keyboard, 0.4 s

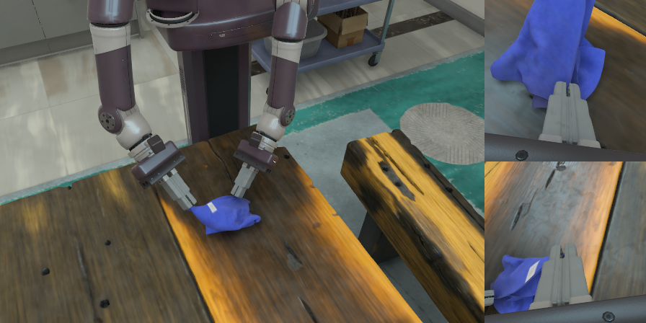R -113 709 571, 59 65 -48, -63 0 -78, 3. L -9 839 707, -46 64 -62, -80 0 59, 2. Camera 865, 0 72 70, 100 0 0

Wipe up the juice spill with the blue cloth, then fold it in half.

R> x3 L> r28 w1 x2
